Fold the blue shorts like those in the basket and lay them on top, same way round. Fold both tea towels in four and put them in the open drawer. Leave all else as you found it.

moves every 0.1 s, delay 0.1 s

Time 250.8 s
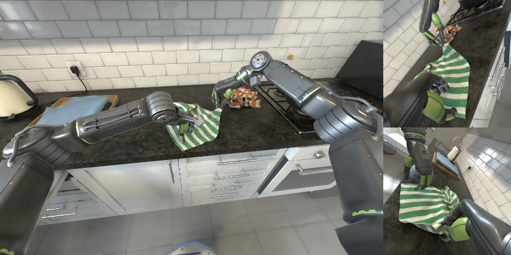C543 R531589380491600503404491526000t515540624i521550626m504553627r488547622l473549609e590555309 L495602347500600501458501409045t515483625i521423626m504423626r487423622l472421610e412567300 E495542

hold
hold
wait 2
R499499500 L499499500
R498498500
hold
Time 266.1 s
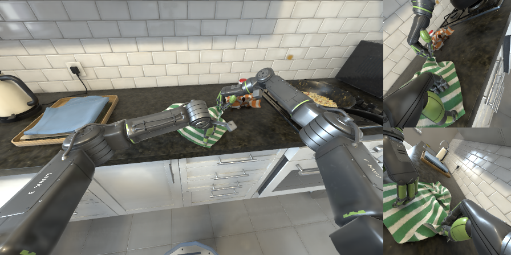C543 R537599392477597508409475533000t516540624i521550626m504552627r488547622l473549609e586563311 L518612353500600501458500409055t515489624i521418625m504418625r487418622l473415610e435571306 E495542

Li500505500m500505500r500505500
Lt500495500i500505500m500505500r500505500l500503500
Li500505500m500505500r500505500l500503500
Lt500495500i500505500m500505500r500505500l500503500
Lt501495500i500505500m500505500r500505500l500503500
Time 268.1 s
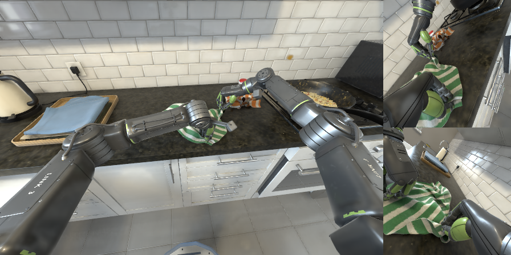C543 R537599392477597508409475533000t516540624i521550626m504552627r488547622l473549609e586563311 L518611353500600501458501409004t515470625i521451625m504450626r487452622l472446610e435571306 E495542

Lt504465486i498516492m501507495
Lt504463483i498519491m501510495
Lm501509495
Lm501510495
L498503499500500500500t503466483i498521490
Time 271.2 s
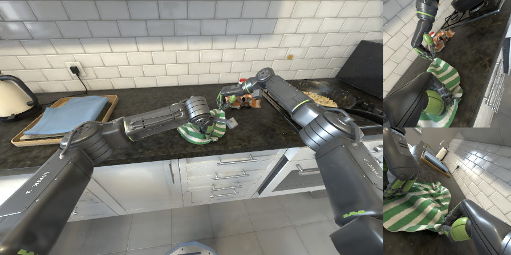C543 R537599392477597508409475533000t516540624i521550626m504552627r488547622l473549609e586563311 L518608353500600501458501409000t516463624i521449626m506451625r487453622l472451610e435569306 E495542

L499488499
L499490499
L499491499501500499500
hold
hold
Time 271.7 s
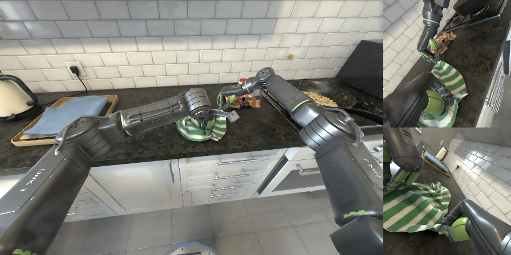C543 R537599392477597508409475533000t516540624i521550626m504552627r488547622l473549609e586563311 L518602353500600502458502409000t516463624i521449626m506451625r487453622l472451610e434565307 E495542

hold
R499491498500500499500 L496490497501500500500
R499483497 L493482496502499499500
R498480496500500499500 L491478496502499499500
R499481495 L491479496502499499500
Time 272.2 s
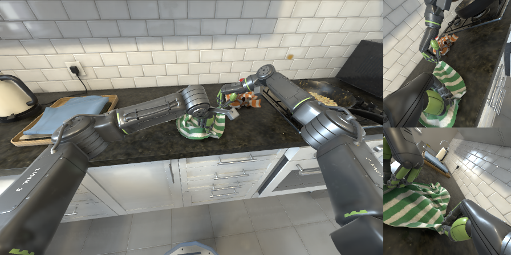C543 R537596392477597508409476533000t516540624i521550626m504552627r488547622l473549609e586562310 L517598352501600503458504409000t516463624i521449626m506451625r487453622l472451610e432563306 E495542

R499480495500500499500e501488500 L491479496503500499500
R499480495500500498500e500485499 L490479496503499499500
R498480495e499487501 L490479496502499499500
R497480494499500499500e497492501 L489478496502499499500
R497479494499500499500e497492500 L488477496503499499500
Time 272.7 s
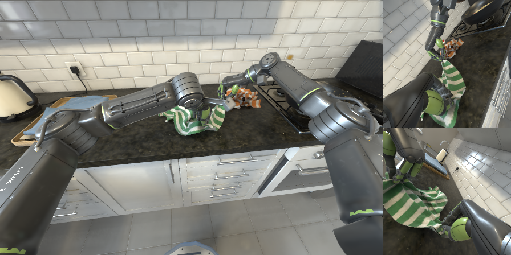C543 R537586390480598508408478533000t516540624i521550626m504553627r488547622l473549609e587555310 L512587351503600508460508409000t516463624i521449626m506451625r487453622l472451610e428559306 E495542

R497477494e498490499 L488477495503499499500
R497476493500500498500e498487500 L487475496503499499500
R497476492 L486475495503499499500
R497477492499501499500 L485476495503499498500
R497476492 L484475496503500498500
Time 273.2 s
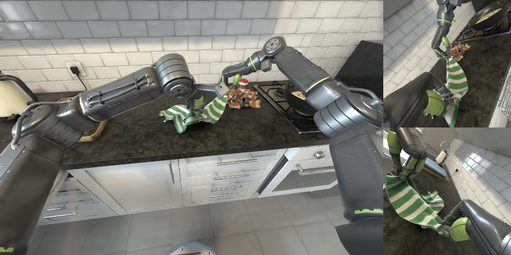C543 R536574388482598507407481533000t516540624i521550626m504553627r488547622l473549609e587550310 L506574350505599514462515409000t516463624i521449626m506451625r487453622l472451610e422553304 E495542

R495475491501502501500 L482475496503501499500
R494474489502503502500 L481474495503502499500
R493474488501503503500 L479474495503503499500e481490491
R491474487501503503500e507490494 L477474495503503498500
R488475485501504503500 L476474496503503498500
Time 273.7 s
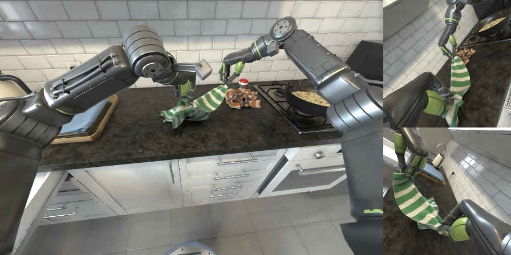C543 R534561383480598508409478537000t516540624i521550626m504553627r488547622l473549609e591545307 L496561348508598519460521411000t516463624i521449626m506451625r487453622l472451610e413548300 E495542

R487473485502504503500 L476474496503503499500
R486473484502504503500 L475474495503503499500
R486473483501504503500 L474474495503503498500
R485473483502504503500 L473474495503503498500
R484474483502503504500 L474474495503503499500
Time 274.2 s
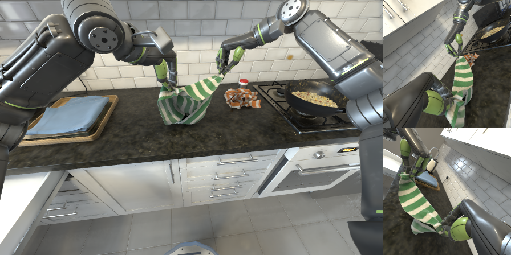C543 R527547375476596512414473543000t516540624i521550626m504552627r488547622l473549609e595540304 L483547347513596524456527414000t516462624i521449626m506451625r487453622l472451610e403545294 E495542

R484474483501503504500 L475475496503503499500
R486474483501504503500e501486494 L476474496503503498500
R486474483502504503500 L478474495503504498500
R487474483502504503500 L479474494503504499500
R487474484502504503500 L480475495503503499500
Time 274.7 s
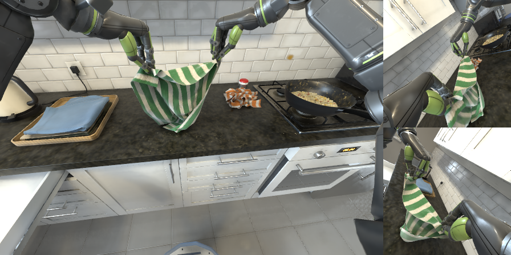C543 R519533367471594517419466548000t516540624i521550626m504552627r488547622l473549609e597533301 L470532345517594529452534419000t516462624i521449626m506451625r487453622l472451610e395543288 E495542

R488475485502504503500 L481475496503503498500
R488475485502503503500 L482476496502504498500
R488475486502503503500 L483476495502504498500
R488477486502503503500 L484476495503504498500
R489477485502503502500e496485495 L484477496503503498500e496493494
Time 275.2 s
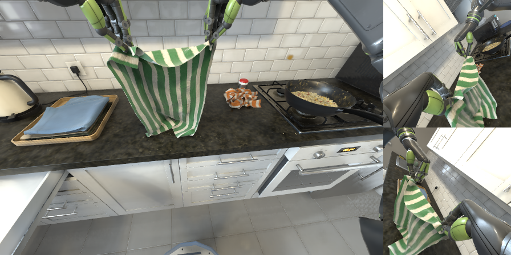C543 R511518359467592523425460552000t516540624i521550626m504552626r488547622l473549609e595526299 L459518343523592532447540425000t516462624i521449626m506451625r487453622l472451610e392540284 E495542

R489478485502503502500e496484494 L485479496502503498500e496492494
R489479486502503503500 L486479495502503499500
R490481488501503502500 L487480496502503499500
R491481488501503502500 L488481497502503499500
R491481488501503502500 L489481497502503498500
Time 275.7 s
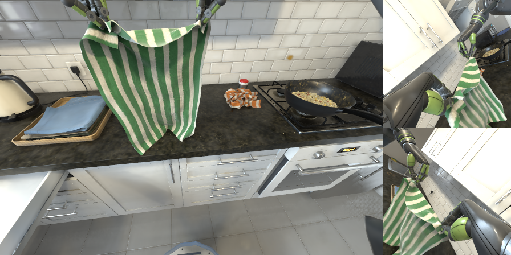C543 R506508353465590528429456555000t516540624i521550626m504552626r488547622l473549609e593520297 L452508342527590535444544430000t516462624i521449626m506451625r487453622l472451610e391537282 E495542

R492481488502503502500 L489481496502502498500
R491481488502503502500 L489482496502502499500
R491483488501503502500 L490483496502503499500
R492483489501503502500 L491483497502503499500
R492484490501502502500 L491483497502502499500
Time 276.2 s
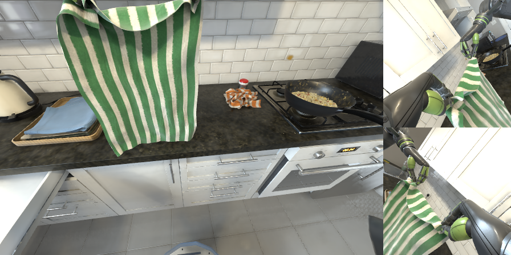C543 R501498347464588532434452558000t516540624i521550626m504552626r488547622l473549609e590513295 L446498341532588536442548434000t516462624i521449626m506451625r487453622l472451610e391533282 E495542

R496490493 L495490498
hold
hold
L502499499
R501499499
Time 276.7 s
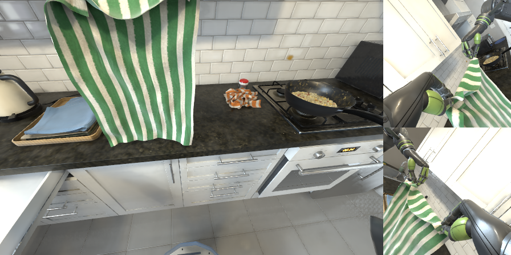C543 R498494345463587533436450558000t516540624i521550626m504552626r488547622l473549609e588511294 L443494340533587537441550436000t516462624i521449626m506451625r487453622l472451610e392531281 E495542

hold
L501498498
L502498497
hold
hold
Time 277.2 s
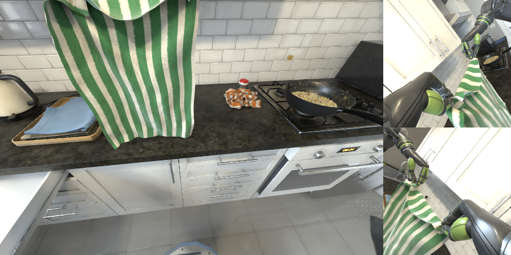C543 R498494345463587533436450558000t516540624i521550626m504552626r488547622l473549609e588511294 L444494340533587537441550436000t516462624i521449626m506452625r487453622l472451610e392531281 E495542

hold
hold
hold
hold
hold
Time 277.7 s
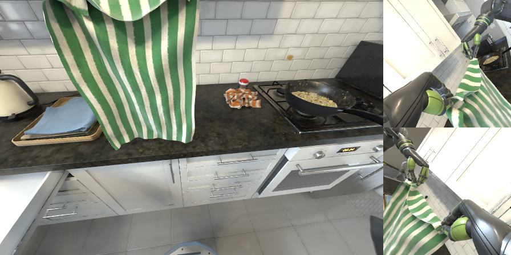C543 R498494345463587533436450558000t516540624i521550626m504552626r488547622l473549609e588511294 L444494340533587537441550436000t516462624i521449626m506452625r487453622l472451610e392531281 E495542

hold
hold
hold
hold
hold
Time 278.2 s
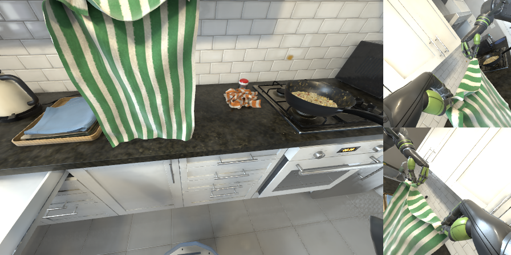C543 R498494345463587533436450558000t516540624i521550626m504552626r488547622l473549609e588511294 L444494340533587537441550436000t516462624i521449626m506452625r487453622l472451610e392531281 E495542

hold
hold
hold
hold
hold
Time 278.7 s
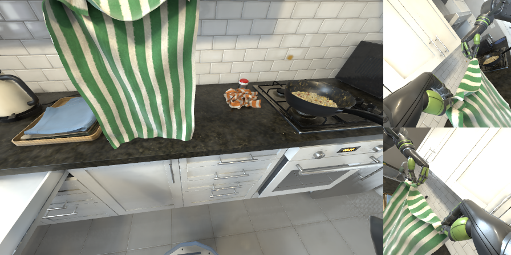C543 R498494345463587533436450558000t516540624i521550626m504552626r488547622l473549609e588511294 L444494340533587537441550436000t516462624i521449626m506452625r487453622l472451610e392531281 E495542

hold
hold
hold
R501504503501500501500 L500504503
R500509508 L500509508501499500500
